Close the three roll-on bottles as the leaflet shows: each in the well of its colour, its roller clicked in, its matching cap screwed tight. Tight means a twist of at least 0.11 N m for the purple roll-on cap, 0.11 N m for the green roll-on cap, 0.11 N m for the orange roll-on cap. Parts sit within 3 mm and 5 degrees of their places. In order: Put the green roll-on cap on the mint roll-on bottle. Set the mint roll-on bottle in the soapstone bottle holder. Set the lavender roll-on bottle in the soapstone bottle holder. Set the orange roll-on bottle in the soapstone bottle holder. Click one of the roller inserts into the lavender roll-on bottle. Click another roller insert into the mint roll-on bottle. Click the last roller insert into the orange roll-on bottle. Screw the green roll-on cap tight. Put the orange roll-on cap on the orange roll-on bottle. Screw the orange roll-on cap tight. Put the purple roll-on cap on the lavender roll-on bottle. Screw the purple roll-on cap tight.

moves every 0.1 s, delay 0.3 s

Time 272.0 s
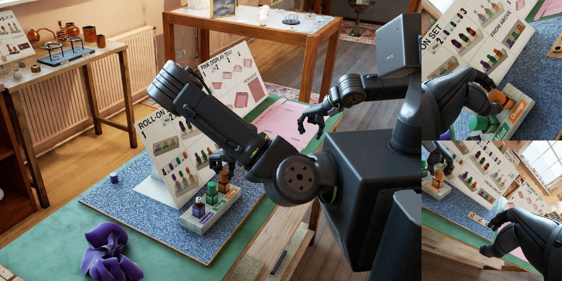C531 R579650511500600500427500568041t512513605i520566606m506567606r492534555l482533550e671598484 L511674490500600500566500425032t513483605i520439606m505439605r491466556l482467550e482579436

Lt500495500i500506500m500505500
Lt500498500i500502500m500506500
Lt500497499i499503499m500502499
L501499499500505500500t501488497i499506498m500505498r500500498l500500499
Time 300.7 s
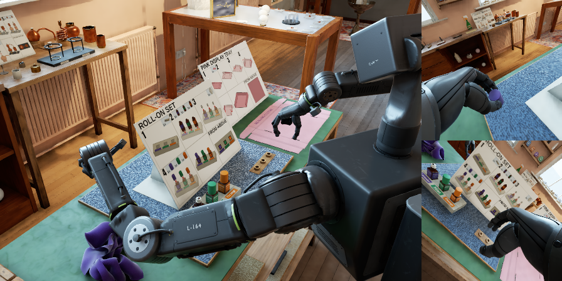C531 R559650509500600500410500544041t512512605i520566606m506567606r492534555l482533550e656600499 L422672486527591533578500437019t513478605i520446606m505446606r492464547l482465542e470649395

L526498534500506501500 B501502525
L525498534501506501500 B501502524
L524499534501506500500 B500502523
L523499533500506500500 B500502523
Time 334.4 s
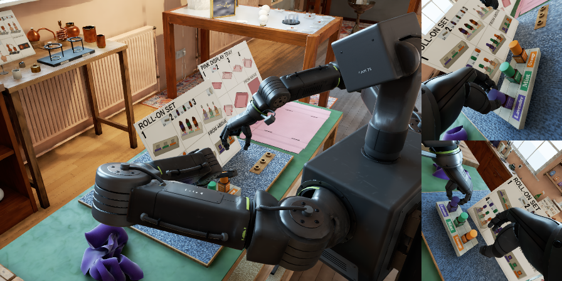C531 R520650491500600500401500514041t512512605i520566606m506567606r492534555l482533550e615600512 L492674462499600499528500404018t513476604i521446605m504446605r491466548l482466543e462604379

L501499499500529500500e501496500
L501500499500528500500
L500500499500528500500t497479493m501509496r500499499
L501500499500529500500
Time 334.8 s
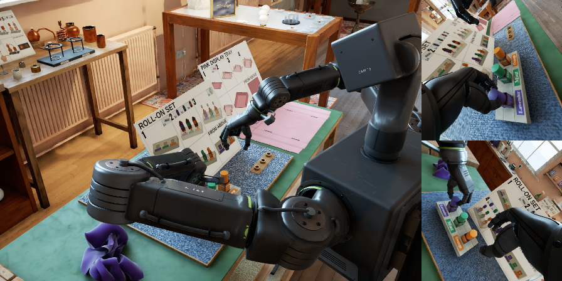C531 R520650491500600500401500514041t512512605i520566606m506567606r492534555l482533550e615600512 L492674462500600500489500401017t515476604i520445605m504447605r491465547l482465543e463600376

L502499499500529500500t494480492
L502499498501529499500
L502500498501529499500
L502500498500529500500t493479492
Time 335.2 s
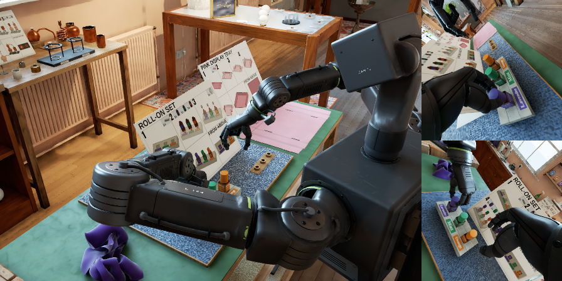C531 R520650492500600500401500514041t512512605i520566606m506567606r492534555l482533550e615600512 L492674462500600499457499410017t517476604i519445606m505447605r492464547l482465543e462601376

L502500498500530500500
L502500498500530500500t492480493m500507497e503514517
L502500498500530500500
L501500498500525500500i499516495
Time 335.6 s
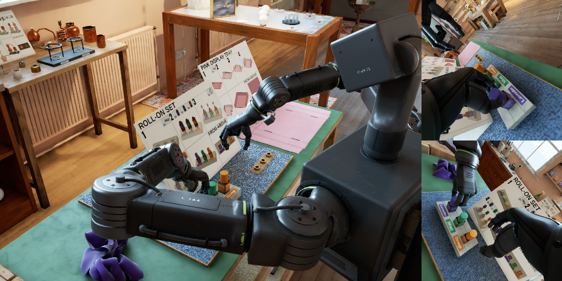C531 R520650491500600500401500514041t512512605i520566606m506567606r492534555l482533550e615600512 L492674462500600500429500430017t517476604i519444606m505448605r492464547l482465543e462609377

L501500497500519501500t505486495i499518494m500504499
L500500497500513501500t509488496i499512496m500504499
L499500497500510501500
L499500496499510500500i498511496m500505498
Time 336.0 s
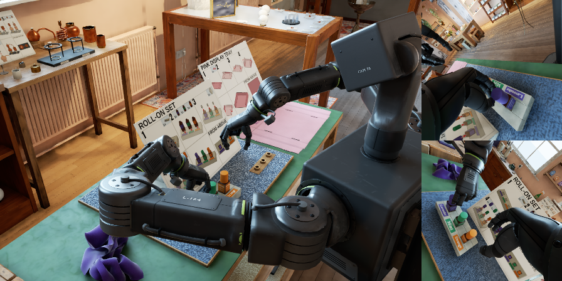C531 R520650492500600500401500514041t512512605i520566606m506567606r492534555l482533550e615600512 L492674463501600500410501457000t505464600i519449605m505454602r492464547l482465543e463613382

L499500496499510501500t508489496i499512496m500505498
L499501496499514501500m500506498e504497513
L499501495500520501500t508488496e506497519
L499501495500523501500i498513496e507498520
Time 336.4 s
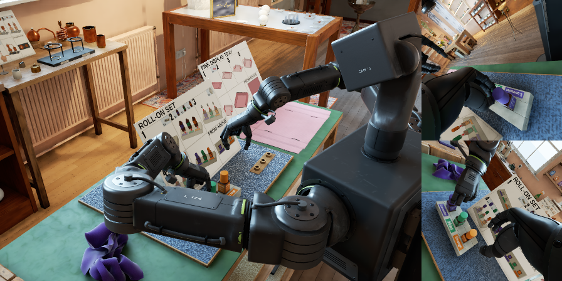C531 R520650492500600500401500514041t512512605i520566606m506567606r492534555l482533550e615600512 L492674463501600500405501469000t507463600i519449605m505454603r492464547l482465543e463614386

L498501495500523501500m499507497e507498520
L497501495500517501500t506489495i498513496e506498516
L497501495500510501500m499508496
hold
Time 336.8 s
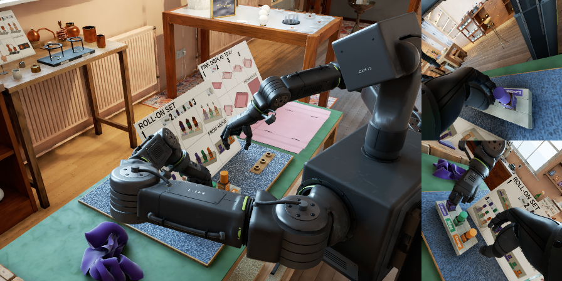C531 R520650492500600500401500514041t512512605i520566606m506567606r492534555l482533550e615600512 L493674463501600500400501492000t509461601i520451605m506454604r492464547l482465543e465614391

Lm500508496
Li497511496
hold
Lt503491496
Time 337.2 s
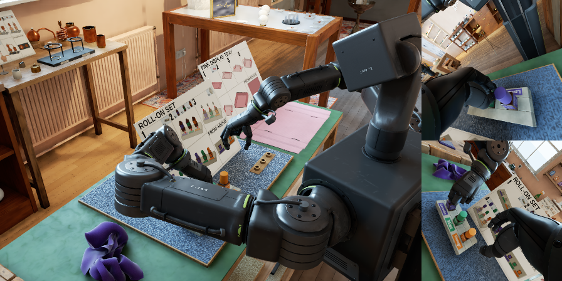C531 R520650492500600500401500514041t512512605i520566606m506567606r492534555l482533550e615600512 L493674463501600500400501504000t512458600i520454605m505454604r492464547l482465543e466613394

L498501498m499509496
L499501501
L501500504
L502499506t502491496i499510496
L503496507
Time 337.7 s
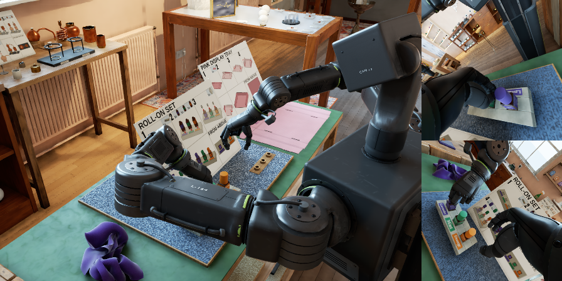C531 R520650492500600500401500514041t512512605i520566606m506567606r492534555l482533550e615600512 L493674463501600500400501504000t512458600i519455605m505454604r492464547l482465543e466613395

L503492506t502491496
L503485503i498506497
L502480501t500507504i500499501m500501501r500502509l501502507
L501483499t500506504i500500501m500503501e501488501
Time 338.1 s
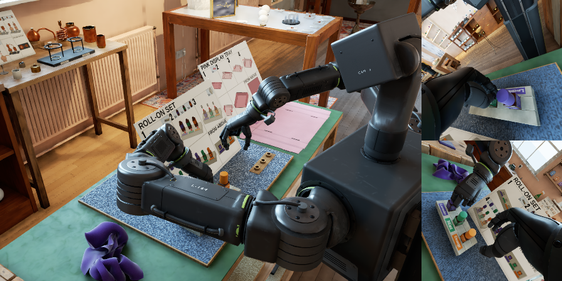C531 R520650491500600500401500514041t512512605i520566606m506567606r492534555l482533550e615600512 L494674465501600500400501504000t513458600i520459604m505455604r492464547l482465543e467613397

Lt500505504e501494502
Lt501500500i499502499m500503498r500500502
Lt502489495i498508497m499508495r500500498l500500498
Lt501494497i499505498m500505497
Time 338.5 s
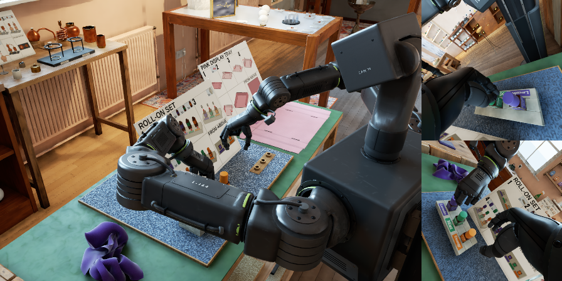C531 R520650491500600500401500514041t512512605i520566606m506567606r492534555l482533550e615600512 L494668466500600500400500504000t512462603i520457605m505455606r492466554l482467549e468610397

L501499498500498500500t501498500i499503500m500503499
L500499498500494500500t500509502i501493501m501493501r500500501l501500500
L499499497500487500500t500521502i500482501m500483501l500500501
L498498496500478500500t500525501i500481500m501479500r500500502
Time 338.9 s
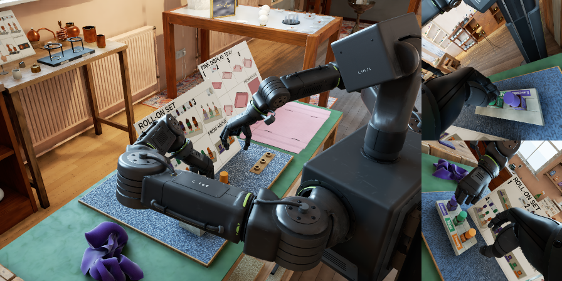C531 R520650492500600500401500514041t512512605i520566606m506567606r492534555l482533550e615600512 L494668466500600500400500504000t512461603i520458605m505456605r492466553l482467548e468610398

L498498494500469500500i500483499m500484499l500500502e490492473
L497497493500461500500i499489498e489489466
L497497493501456500500e490486463
L497496492501453500500e493481465
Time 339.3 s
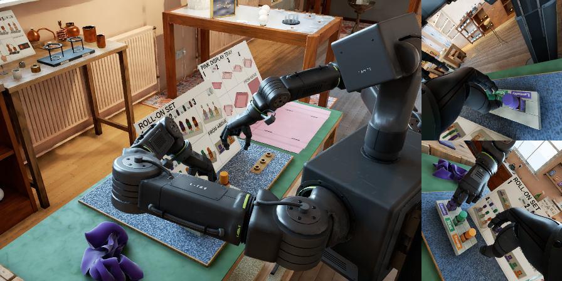C531 R520650492500600500401500514041t512512605i520566606m506567606r492534555l482533550e615600512 L494668465500600500401500485027t512481605i520442607m506439606r492466555l482467549e466609394

L497496493501455499500e497475471
L497496493500459499500e501472480
L498497495500466499500
L499498496500475500500
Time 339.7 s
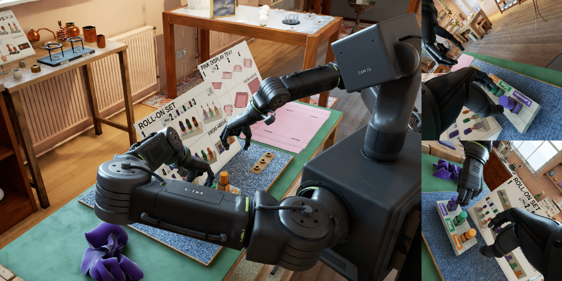C531 R520650491500600500401500514041t512512605i520566606m506567606r492534555l482533550e615600512 L492667463499600500423499437040t512487605i520434605m506435605r492466555l482467550e463604381

L500498497500484500500e502490497
hold
hold
hold
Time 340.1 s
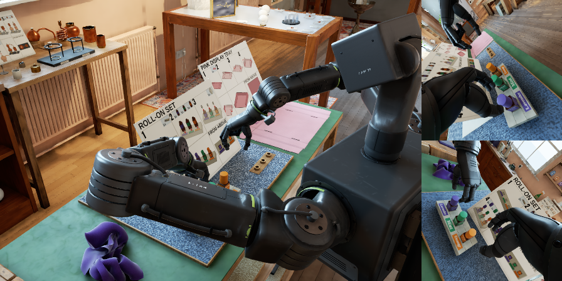C531 R520650491500600500401500514041t512512605i520566606m506567606r492534555l482533550e615600512 L491666462500600500453500412040t512487605i520434605m506435605r492466555l482467550e464594375

hold
L502504499
L502508500501500500500
L502513499
L501515499e497516503
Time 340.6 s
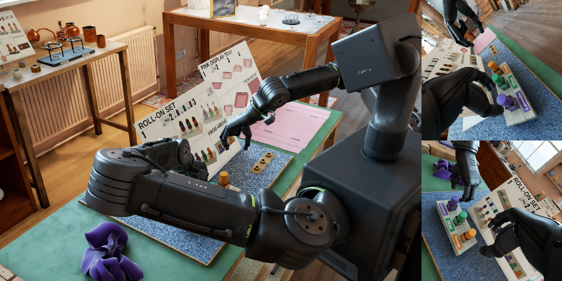C531 R520650491500600500401500514041t512512605i520566606m506567606r492534555l482533550e615600512 L491666461500600500456500410040t512487605i520434605m506435605r492466555l482467550e464593375

L501516499
L500514499t500496500i500502500m500502500
L501509499t500494500i500505500m500504500
L501506499t500494500m500504500
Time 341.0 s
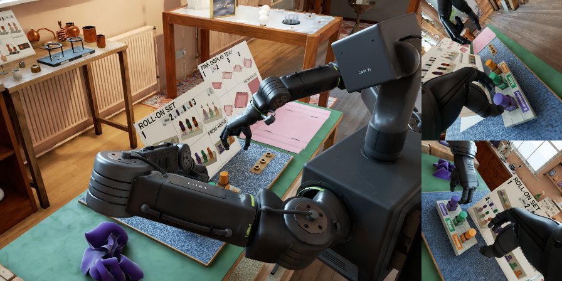C531 R520650491500600500401500514041t512512605i520566606m506567606r492534555l482533550e615600512 L492670461500600500456500410040t512487605i520434605m506435605r492466555l482467550e463596375

Lt500495500i500504500m500504500
Lt500496500i500504500m500504500
Lt500496500i500504500m500504500
Lt500496500i500504500m500504500
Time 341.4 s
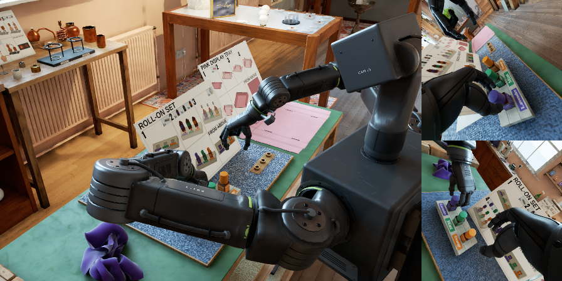C531 R520650491500600500401500514041t512512605i520566606m506567606r492534555l482533550e615600512 L492674461500600500456500410032t513482605i520438605m506438605r492466555l482467550e463599376

Lt500495500i500504500m500504500
Lt500501500i500504501m500504501
Li500504500m500499500
Li500505500
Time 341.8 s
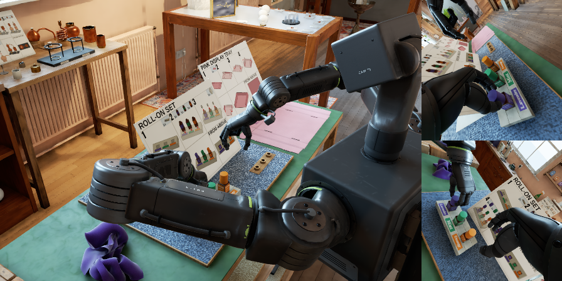C531 R520650491500600500401500514041t512512605i520566606m506567606r492534555l482533550e615600512 L492674461500600500456500410023t513478605i519442605m506442605r492466555l482467550e463599376

Lt500498500i500503500m500501500
Lt501489498i500504499m499506499r500500499l500500499
Lt501484496i499506498m499509498r500500497l500500498
Lt501488497i499505498m500506498
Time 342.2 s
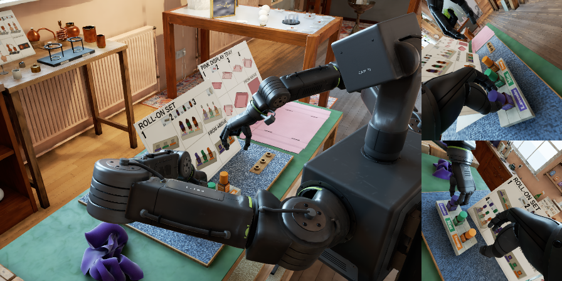C531 R520650491500600500401500514041t512512605i520566606m506567606r492534555l482533550e615600512 L492674461500600500456500410023t512480605i520446606m506443605r492466555l482467550e463599376

Lt501487496i499506498m500506498l501500498
Lt501485495i499508497m500507497r500500498l501500498
Lt501484495r500500498
L501499499500501500500r500500498l500500498
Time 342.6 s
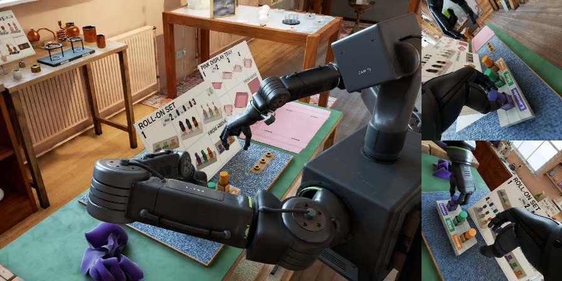C531 R520650491500600500401500514041t512512605i520566606m506567606r492534555l482533550e615600512 L492674461500600500456500410019t513477605i520447606m505445605r492466553l482467548e463599376

L501499499500506500500r500500498l500500498
L501499499500512500500r500500498
L501500499500515500500
L501499499500516500500r500499498l500499498
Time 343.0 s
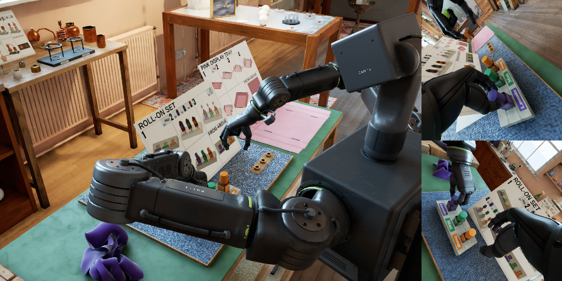C531 R520650491500600500401500514041t512512605i520566606m506567606r492534555l482533550e615600512 L492674461500600500456500410018t512477604i520447605m505446605r492466551l483467546e463599376

L501499499500516500500
L501499499500516500500
L501500499500516500500t498483495i498509497r500499499l500499499
L501500499500516500500t497481494i498510497m500507497
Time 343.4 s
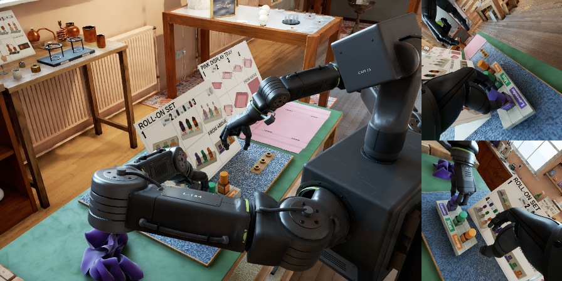C531 R520650491500600500401500514041t512512605i520566606m506567606r492534555l482533550e615600512 L492674461500600500441500419018t514477604i520447605m505446605r492466549l482466544e462604376

L501499499500516500500t497479493i498511497m500508497
L501499499500515500500t497478492i499512496m500509496r499499499
L501499500500512500500t495479493e502503510
L501499500500509500500
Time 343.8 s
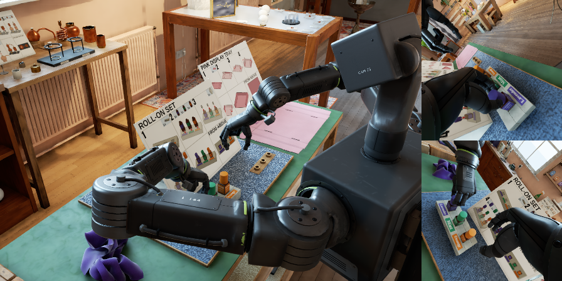C531 R520650491500600500401500514041t512512605i520566606m506567606r492534555l482533550e615600512 L492674461500600500426500432018t516477604i519446605m505447605r492465547l482465543e462608377

L501499500500507500500
L501499499500506500500t493479492r500499500
L501500499500506500500
L501500500501506500500
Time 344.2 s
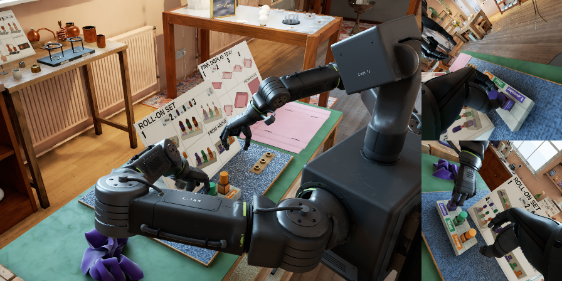C531 R520650491500600500401500514041t512512605i520566606m506567606r492534555l482533550e615600512 L492674461500600500418500443017t517476604i520447605m505447604r491464547l482465543e462610380

Lt491479492
L501499500
hold
Lt489479492
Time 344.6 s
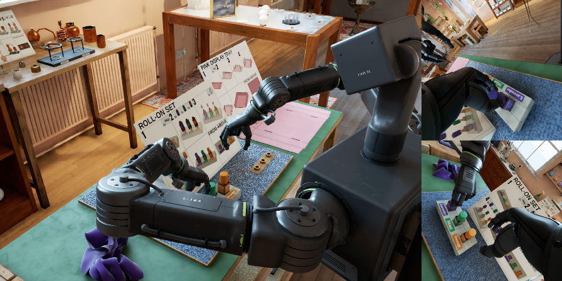C531 R520650491500600500401500514041t512512605i520566606m506567606r492534555l482533550e615600512 L492674461501600501414501449016t518476604i520447605m505447604r491464547l482465543e462611381

L501499500500500500500
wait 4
L501500500500504500500
L501499500500507500500
L501499500500510500500
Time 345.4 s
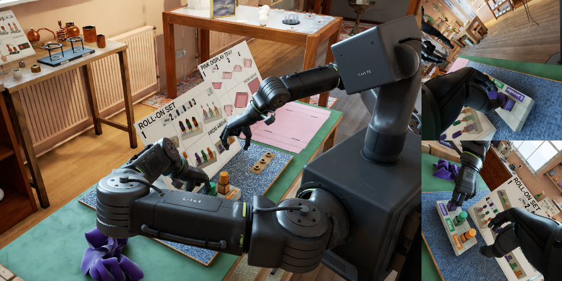C531 R520650491500600500401500514041t512512605i520566606m506567606r492534555l482533550e615600512 L492674461501600501414501449016t517476604i520448605m505447605r491464547l482465543e462611381

L501499500500510500500t489479492i499509497
L501500500500510500500
L501500500500510500500
Lt491481492i499505498m500512495
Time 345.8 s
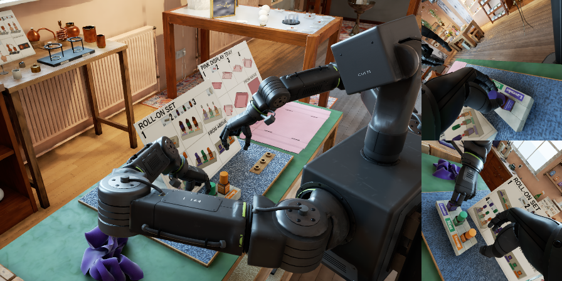C531 R520650491500600500401500514041t512512605i520566606m506567606r492534555l482533550e615600512 L492674461501600500410501456016t517476604i520448605m505447605r491464547l482465543e462612382

L500500500500504500500i499502499
hold
hold
Lt493484493i500501500
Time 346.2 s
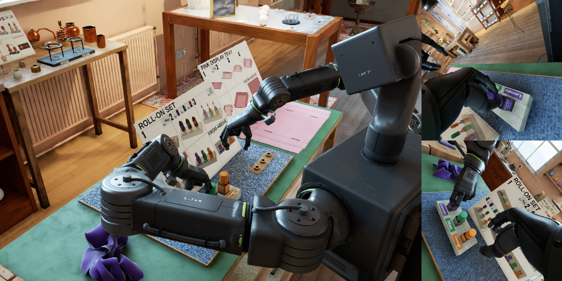C531 R520650491500600500401500514041t512512605i520566606m506567606r492534555l482533550e615600512 L492674461501600500407501465012t514473604i520453603m505444605r491464547l482465543e463613384

L501500500
hold
Lt494485494i499504499
hold
Lt495488496i500502499m500511496
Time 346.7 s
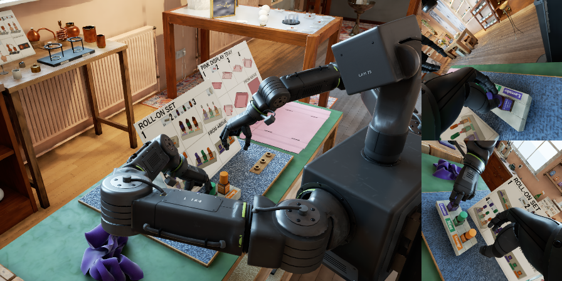C531 R520650491500600500401500514041t512512605i520566606m506567606r492534555l482533550e615600512 L492674461501600500406501466011t511472603i519454603m506444605r491464547l482465543e463613384

Lt498495498i500499500m500505498
Lt500500499i501498501m500499500
Lt500501500i500497501
Lt499501500i500496501m500498500
Lt499502500i500496500m500498500
Lt499504500i500493501m500495500
Lt499510500i501484501m499493500r500500503l501502502
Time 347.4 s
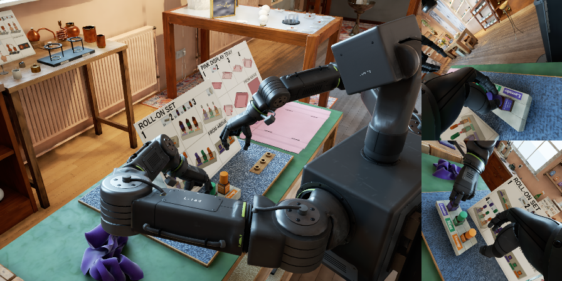C531 R520650491500600500401500514041t512512605i520566606m506567606r492534555l482533550e615600512 L492674461501600500406501466013t512474603i519455603m506443605r491464547l482465543e463613384

Lt499511501i501484502m499495500r500502505l500502504
Lt500508501i501490501r500503505l500501503
Lt501503501r500502504l500500502
Lt501500500r500499503l500500501
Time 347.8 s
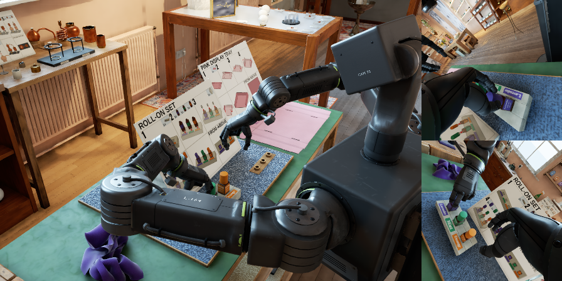C531 R520650491500600500401500514041t512512605i520566606m506567606r492534555l482533550e615600512 L492674461501600500406501466023t512479603i519447604m506438605r491464547l482466543e463613384

Lr500499503l500500501
Lr500500502l500500501
Ll501500501
Lr500501501l501500501
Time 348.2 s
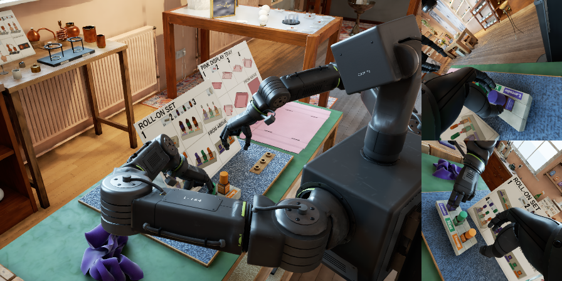C531 R520650491500600500401500514041t512512605i520566606m506567606r492534555l482533550e615600512 L492674461501600500406501466037t512486604i520437605m505436605r492466553l482467547e463613384

Ll500500501
Ll500500501
Lt500501500i500499500l500500502
L501499500500495500500
L500499501500489500500
L500500500500473501500
L500500500500457501500e496483478
L501499499501449501500
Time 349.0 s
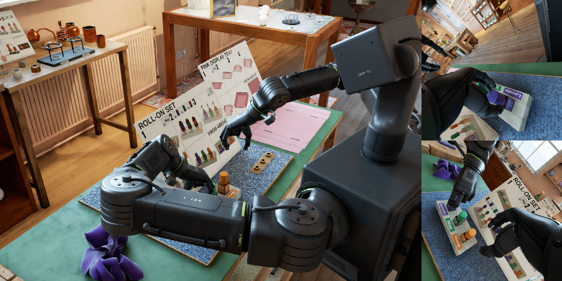C531 R520650491500600500401500514041t512512605i520566606m506567606r492534555l482533550e615600512 L492674461501600500407501464037t512486604i520436605m505436605r492466556l482467550e463613384

L502498499501449500500e502461488
L502498499501453500500e505459496
L502499498501457499500e504473498
L503499498501459499500e499501495
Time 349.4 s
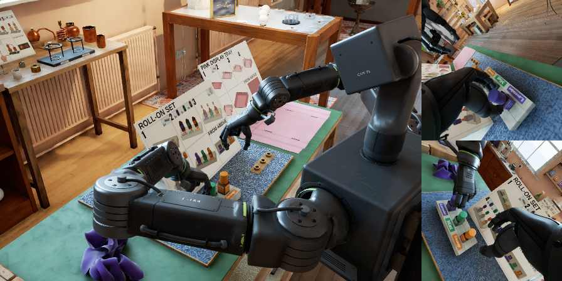C531 R520650491500600500401500514041t512512605i520566606m506567606r492534555l482533550e615600512 L491675462499600500431499428038t512486604i520436605m505436605r492466556l482467550e462608377

L502499499501460499500t500497500i500503500m500504500
L500498500501465500500t500495500i500504500m500505500
L499498500501472501500i500504500m500505500
L500498500501483501500t500496500i500504500m500505500
